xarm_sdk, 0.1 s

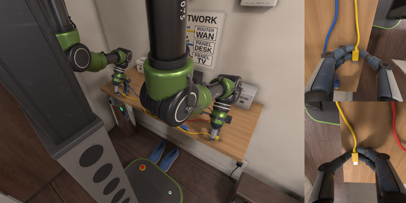R 312 -263 837, 0 0 -100, 97 23 0, 13, tips 0 -17 145, 12 12 147, -12 15 147. L 259 307 837, 0 0 -100, -99 -10 0, 13, tips 0 17 145, 12 -11 147, -12 -14 147. Base. Camera -143 -390 1419, 51 56 -65, 68 -73 -9
right.set_servo_cartesian([311.8, -263.2, 836.9, 180.0, 0.2, 103.6])
right.set_gripper_position(90)
right.move_thumb(0.0, -17.1, 145.4)
right.move_index(11.5, 12.1, 146.8)
right.move_middle(-11.5, 14.6, 146.9)
left.set_servo_cartesian([259.4, 306.8, 836.7, -179.8, -0.1, -84.2])
left.set_gripper_position(84)
left.move_thumb(0.0, 16.9, 145.1)
left.move_index(11.5, -11.1, 146.6)
left.move_middle(-11.5, -14.4, 146.5)
base.move(0.0, 0.0, 0.0)

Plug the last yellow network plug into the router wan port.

right.set_servo_cartesian([311.9, -263.3, 836.4, 180.0, 0.2, 103.5])
right.set_gripper_position(76)
right.move_thumb(0.0, -17.4, 145.2)
right.move_index(11.5, 6.1, 146.8)
right.move_middle(-11.5, 15.4, 147.5)
left.set_servo_cartesian([259.0, 306.7, 836.5, -179.8, -0.1, -84.2])
left.set_gripper_position(71)
left.move_thumb(0.0, 17.9, 145.1)
left.move_index(11.5, -6.0, 146.6)
left.move_middle(-11.5, -14.2, 145.9)
